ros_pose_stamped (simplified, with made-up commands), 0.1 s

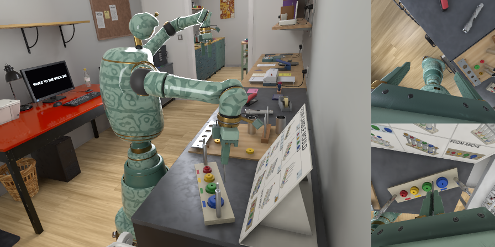R 245 -723 155, -12 2 -99, -24 -97 1, 5. L 474 111 368, 0 0 -100, 0 -100 0, 110. Base. Camera -3 -1360 569, 19 90 -38, 97 -24 -8
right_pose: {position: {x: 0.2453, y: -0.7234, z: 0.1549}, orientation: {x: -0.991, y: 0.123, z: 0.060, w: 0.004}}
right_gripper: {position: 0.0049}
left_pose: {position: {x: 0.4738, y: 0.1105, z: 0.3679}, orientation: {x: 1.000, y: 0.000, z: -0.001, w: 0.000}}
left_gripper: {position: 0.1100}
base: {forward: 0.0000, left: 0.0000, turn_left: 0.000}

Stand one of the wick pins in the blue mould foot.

right_pose: {position: {x: 0.2095, y: -0.7441, z: 0.1452}, orientation: {x: -0.990, y: 0.123, z: 0.066, w: 0.004}}
right_gripper: {position: 0.0002}
left_pose: {position: {x: 0.4739, y: 0.1105, z: 0.3680}, orientation: {x: 1.000, y: 0.000, z: 0.000, w: 0.000}}
